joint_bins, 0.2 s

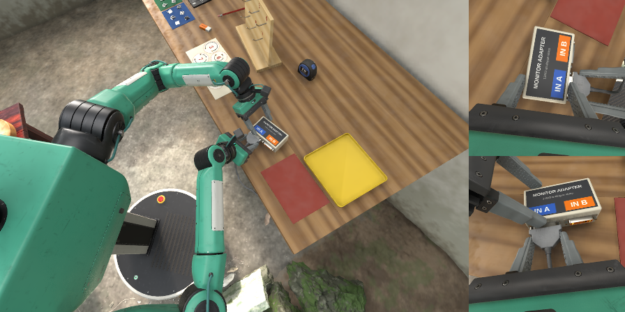R joints 65 -19 -92 85 -155 60 57, 426 402 27, 42 65 -63, 84 -55 0, 42. L joints -16 55 28 122 -105 83 -19, 457 466 46, 44 -30 -85, -55 -83 1, 69. Torso joints 544. Camera 515 57 765, -16 35 -92, 97 20 -10

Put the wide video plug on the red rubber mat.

128 130 128 132 127 130 129 76 128 128 128 128 128 128 128 138 128
